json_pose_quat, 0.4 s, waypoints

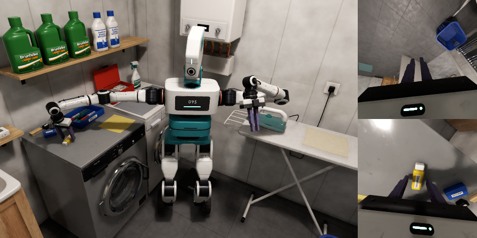R 119 -786 30, -27 5 -96, -17 -98 0, 62. L 324 332 245, 49 13 -86, -26 97 0, 18. Base. Camera 1406 -130 939, -86 4 -51, 2 100 3
{"right": {"position": [0.119, -0.786, 0.030], "rotation": [0.012, -0.987, 0.086, 0.136], "gripper": 0.062}, "left": {"position": [0.324, 0.332, 0.245], "rotation": [0.259, -0.126, 0.957, 0.036], "gripper": 0.018}, "base": [0.000, 0.000, 0.000]}

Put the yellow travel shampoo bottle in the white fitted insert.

{"right": {"position": [0.119, -0.786, 0.029], "rotation": [0.012, -0.987, 0.086, 0.135], "gripper": 0.022}, "left": {"position": [0.324, 0.333, 0.245]}}
